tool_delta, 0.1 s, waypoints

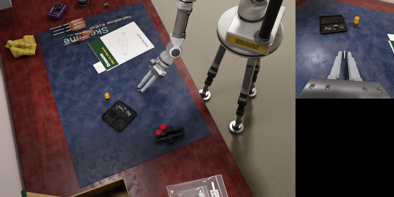R -85 1438 950, -63 66 -40, -53 0 85, 17. Camera 1456, -3 85 53, 100 4 0

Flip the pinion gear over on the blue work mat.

R501500500501500499483
